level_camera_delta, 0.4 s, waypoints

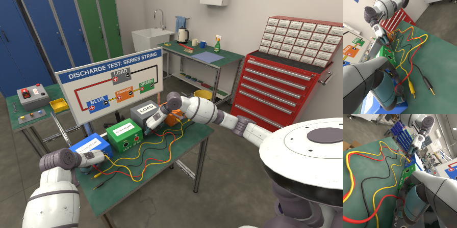R -111 725 762, -22 93 28, -80 -1 -59, 0, tips 27 43 133, 29 69 135, 9 56 78. L -368 726 504, -27 93 24, -66 0 -75, 0, tips 27 -44 133, 28 -70 135, 9 -56 79. Base. Camera 1571, 1 61 79, 100 -1 0

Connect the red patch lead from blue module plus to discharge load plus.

R493502508500499500501t500517492i502483489m500500500 L490502507500502500500t500483491i503517489m500500500 B500500500
